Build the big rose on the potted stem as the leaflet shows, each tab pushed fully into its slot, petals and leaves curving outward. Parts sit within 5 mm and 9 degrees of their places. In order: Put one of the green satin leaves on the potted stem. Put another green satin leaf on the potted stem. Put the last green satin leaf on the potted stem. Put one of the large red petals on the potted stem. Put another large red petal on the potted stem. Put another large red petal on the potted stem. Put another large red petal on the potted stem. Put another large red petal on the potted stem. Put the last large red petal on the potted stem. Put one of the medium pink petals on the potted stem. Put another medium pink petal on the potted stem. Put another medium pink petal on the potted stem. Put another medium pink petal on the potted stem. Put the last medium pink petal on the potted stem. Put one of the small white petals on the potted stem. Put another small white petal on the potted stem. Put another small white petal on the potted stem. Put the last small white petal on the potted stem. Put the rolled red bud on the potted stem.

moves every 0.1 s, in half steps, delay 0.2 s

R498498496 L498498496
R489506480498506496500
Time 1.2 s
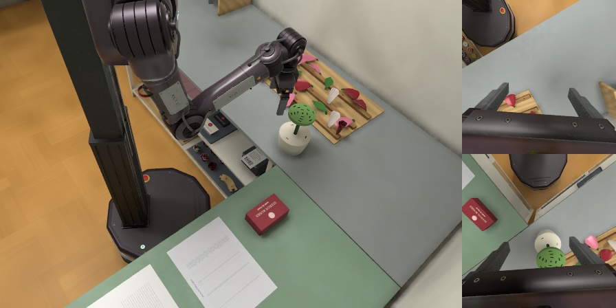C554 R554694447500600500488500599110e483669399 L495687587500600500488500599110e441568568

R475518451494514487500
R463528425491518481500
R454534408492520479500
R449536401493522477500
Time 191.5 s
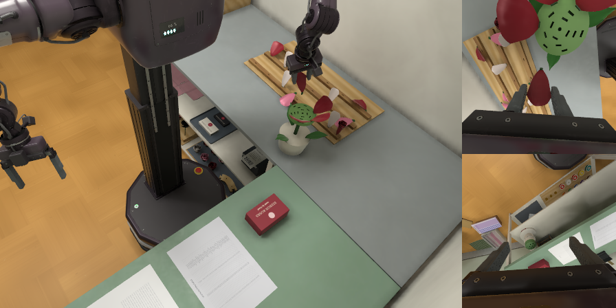C554 R385717375525591466596481520110e374592359 L582702483517596521404521483043e577586522

L525498473503564515500
L522510478502554513500
L516522484500540507500
L510520492501524503500
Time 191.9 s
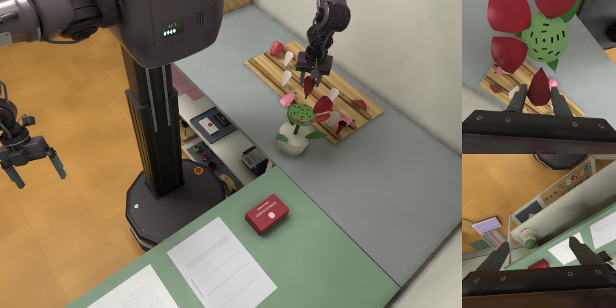C554 R385717375525591466596481520110e374592358 L588701476514598516405509530043e577585522

hold
hold
hold
hold
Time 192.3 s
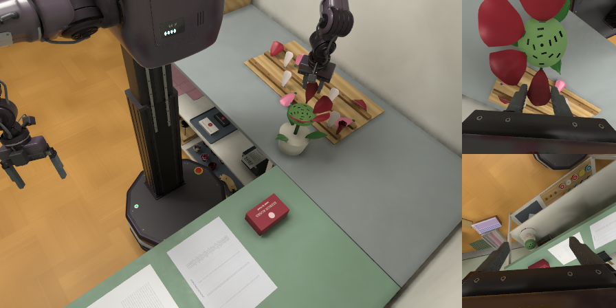C554 R385716375525591466596481520110e374592358 L590704474514598514411506544043e578590522

hold
L499500497492500507500
L499500495485502510500
L499498497490502506500
hold
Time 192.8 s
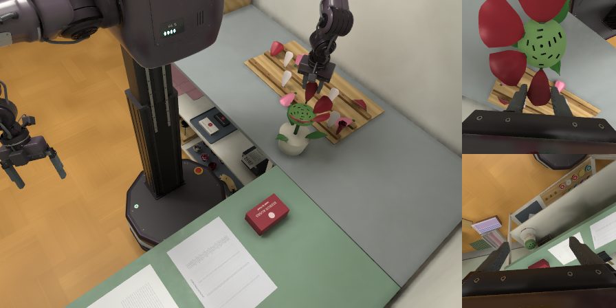C554 R385717375525591466596481520110e374592358 L590704474512599512410506544043e578588522

hold
hold
L500506500
L499514502
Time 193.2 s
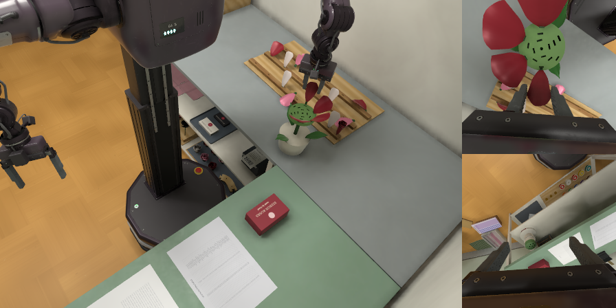C554 R384717375525591466596481520110e374592358 L590704473510599508411505544043e577585522

L499516502
L501514503
L499514502
L497514501
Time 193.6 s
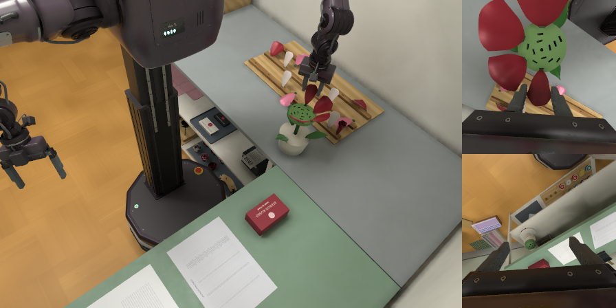C554 R385716375525591466596481520110e374592358 L590707473510599508411505544043e578587522

L499508502
hold
hold
hold
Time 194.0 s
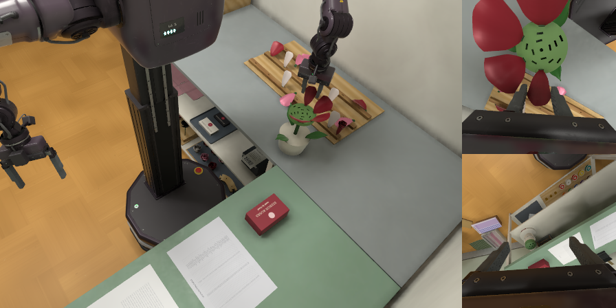C554 R384717375525591466596481520110e374592358 L590709473510599508411505544043e578589522

L497500501496500495490
L496500502496500491535
L497500501497500494500
hold
hold
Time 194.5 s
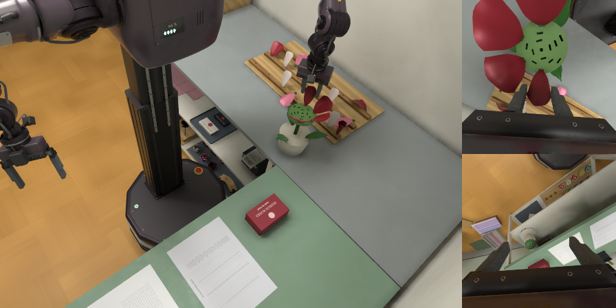C554 R385717375525591466596481520110e374592358 L590709473513599506411509544043e578587522

hold
hold
L499498502
hold
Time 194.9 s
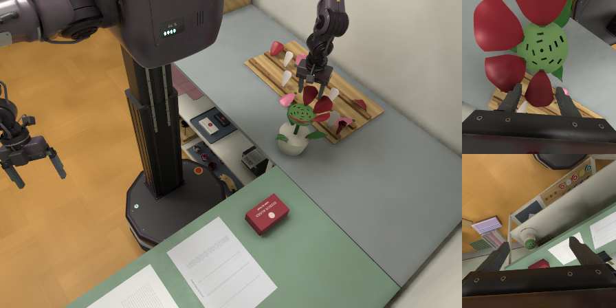C554 R385717375525591466596481520110e374592358 L590709473514599506411510544068e578587522

L499496502
L496480500
L493462505
L490454533500504500500
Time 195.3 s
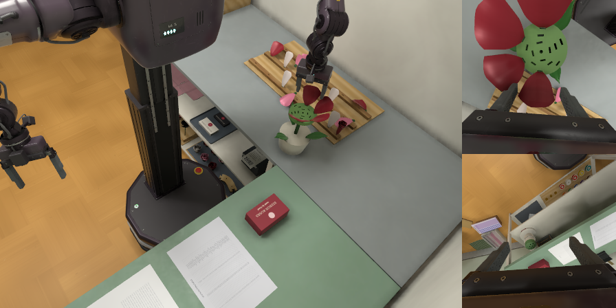C554 R385717375525591466596481520110e374592358 L590709473514599506411510544078e578587522

L486458564502508501507
L483474592503510499500
L485492614503512499500
L486506619502512501500
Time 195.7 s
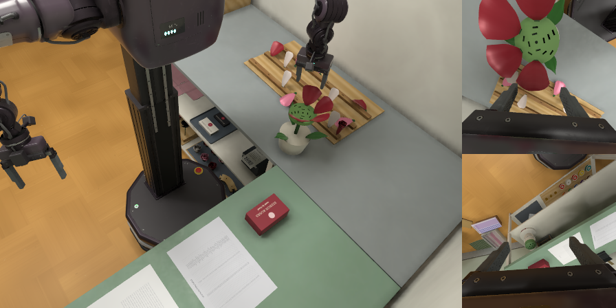C554 R385717375525591466596481520110e374592358 L588700480514599506412509547078e572572522

L489512621503512502500
L489518621503512502500e490488501
L489524618502512501500
L488528616503512499500
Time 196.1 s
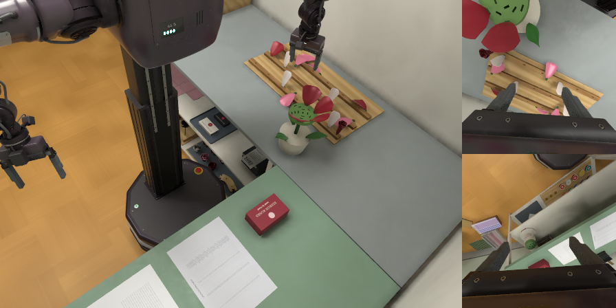C554 R384717375525591466596481520110e374592358 L585701506514599507417508555085e565559520

L488532616504512500500
L489534614503510502500e531540499
L489538614502510501500e549558487
L490540612503512499500e552576486
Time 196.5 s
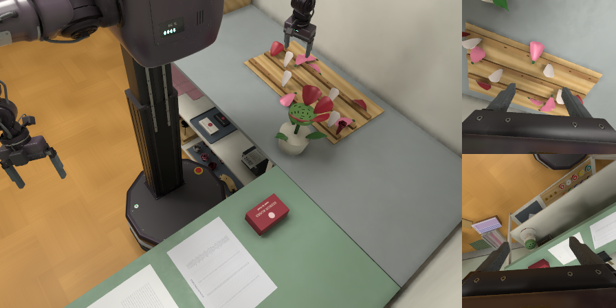C554 R384717375525591466596481520110e374592359 L583707532514599508423506563085e567563521

L489544610504512500500e536584502
L490548608503510499500e519594518
L489550610503510499500e505598526
L489554607504510500500
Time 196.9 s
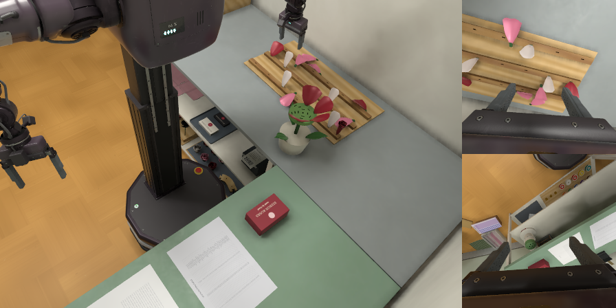C554 R385716375525591466596481520110e374592358 L582716557514599509428504570085e577579520

L491556603503510499500
L493560595503510499500
L494562585503508499500
L495560564503506499500
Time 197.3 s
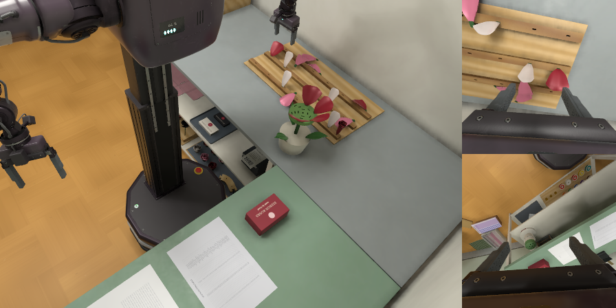C554 R385716375525591466596481520110e374592358 L580728581514599509434502575085e576603526

L496554542504504498500
L499534522
hold
hold
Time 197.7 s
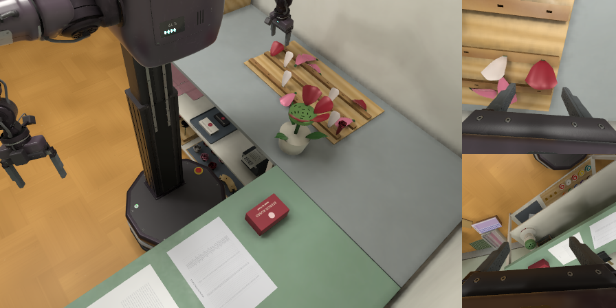C554 R385716376525591466596481520110e374592358 L579742595515598510439501579085e565626531

hold
L501500498500500500500
hold
L500504500
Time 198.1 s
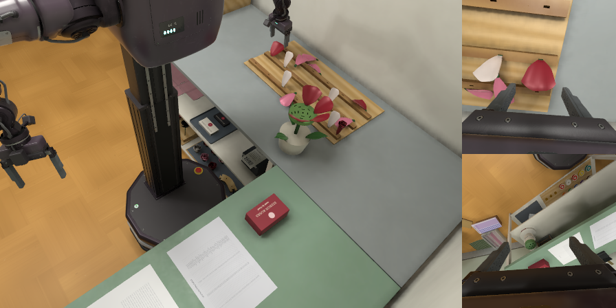C554 R384716375525591466596481520110e374592358 L579743596515598510439501579085e563627532

L503518499503502499500
L503528499503504499500
L504528500
L502524501
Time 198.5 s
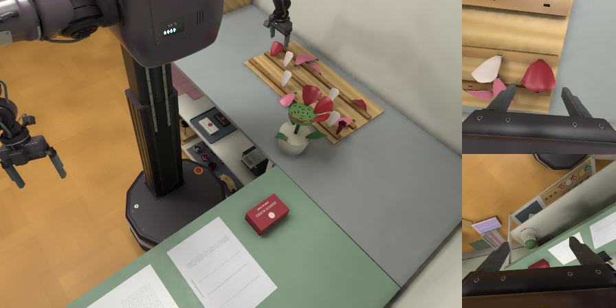C554 R384716375525591466596481520110e374592358 L579745596515598511439501579085e562629532

L502518501
L500512500
hold
hold
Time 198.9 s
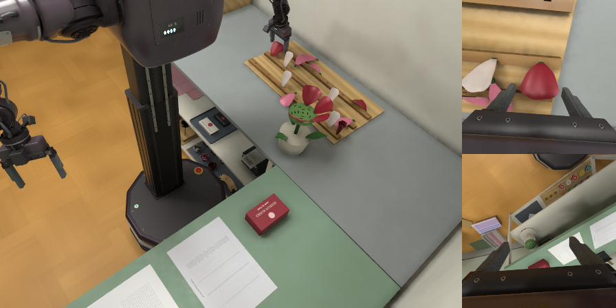C554 R384716375525591466596481520110e374592358 L580751597516598511440501580085e556635533

L500498500500500500460
L500498500500500500460
L500498500500500500460
hold
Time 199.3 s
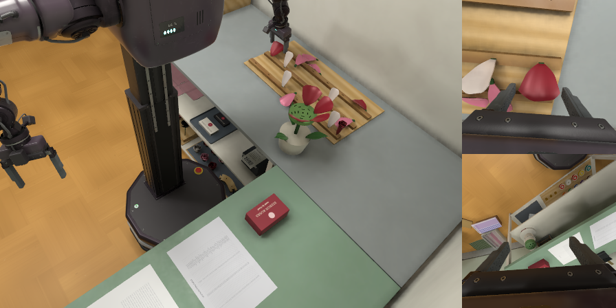C554 R384716375525591466596481520110e374592358 L580751597516598511440501580085e555636533

L501500498500500500490
L501498498500500500490
L500498500500500500490
L500500500500500500490
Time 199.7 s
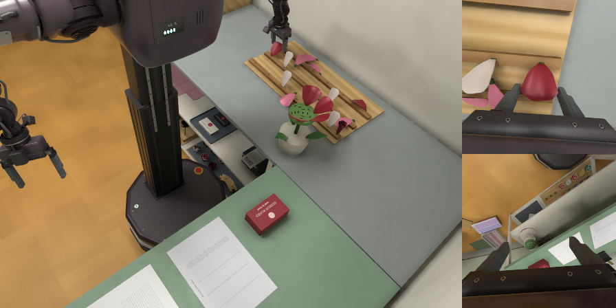C554 R384716375525591466596481520110e374592358 L580751597515598511440501580067e555636533

L498500499500500500490
L498498499500500500490
hold
hold
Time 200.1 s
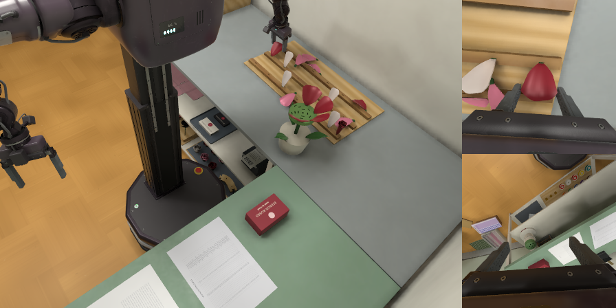C554 R384716375525591466596481520110e374592358 L580751597515598511440501580065e555636533

hold
L500500500500500500490
L500500500500500500490
L499498497503500499490
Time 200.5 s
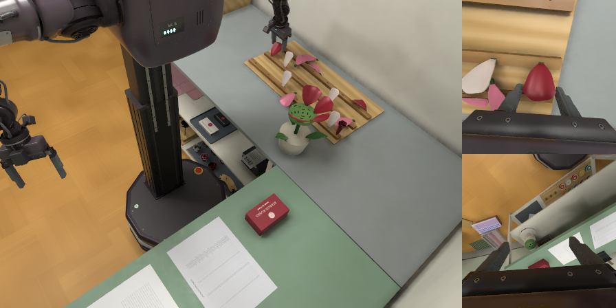C554 R384716375525591466596481520110e374592358 L580751597515598511440501580059e555636533

L499498497503500499490
L500490500500500500490
L500478500499500502490
L500468500
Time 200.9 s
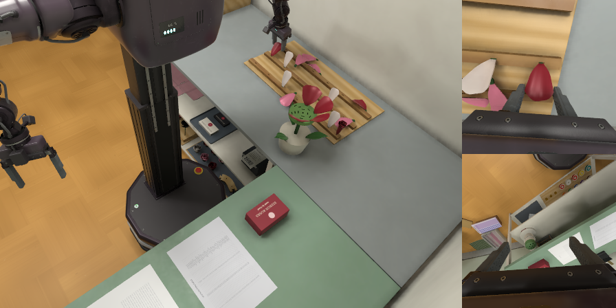C554 R384716375525591466596481520110e374592358 L580751597516598512440500580051e557635532

L501464498
L501476498
L501490498
L498498499498500499496
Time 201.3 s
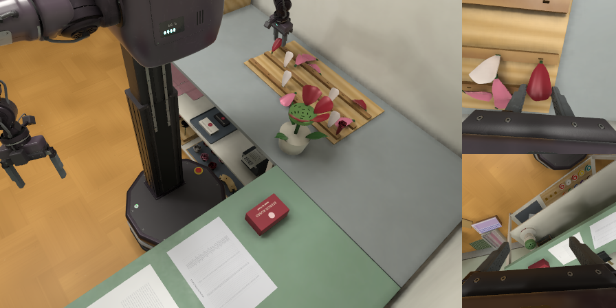C554 R384716375525591466596481520110e374592358 L580744597515598512440500580045e562629532

hold
hold
hold
hold
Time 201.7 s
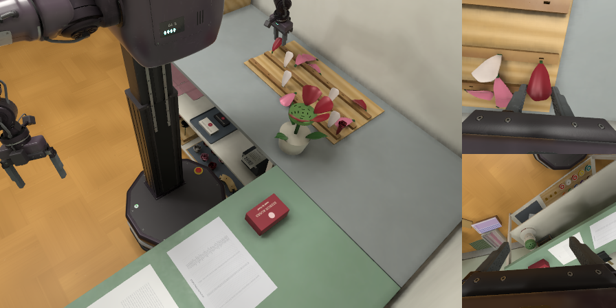C554 R384716375525591466596481520110e374592358 L580744597516598511440501580045e562629532

hold
L499498497
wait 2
L499474481502490501505
L497448461502478501500
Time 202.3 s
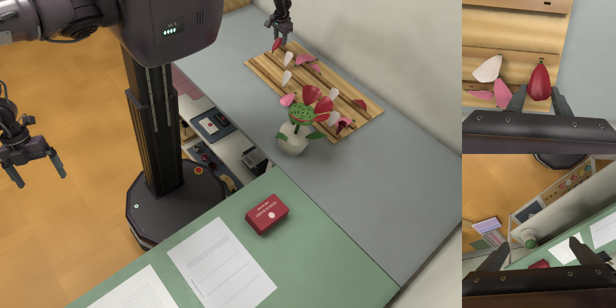C554 R384716375525591466596481520110e374592358 L580744596516598511440501580045e562628532

L495438441502468501500
L492440423502460501500
L490442411502452501500
L489444401499448502500
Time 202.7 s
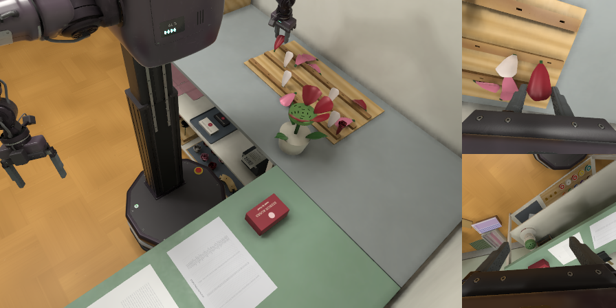C554 R385716375525591466596481520110e374592359 L579734587513598515426500567045e573613527

L486444392499444502500
L487448388501440503500
L489452387501438503500
L489454387502438501500
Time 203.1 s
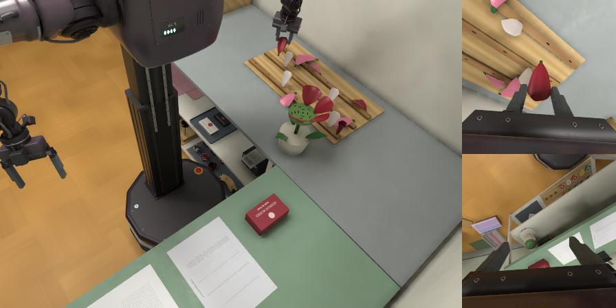C554 R385716375525591466596481520110e374592358 L576721565505598520405499532043e577586523

L488456386502438501500
L489460385502438501500
L489462385501438503500
L489466385501438503500
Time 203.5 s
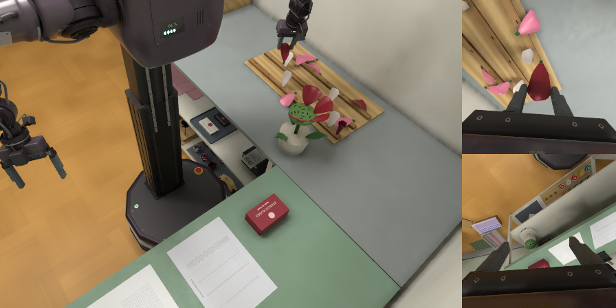C554 R385716375525591466596481520110e374592358 L574711539495598521401498485043e573569520

L487470384502438501500
L488472382502438501500
L488474382502436501500e498524520
L489478380502434501500
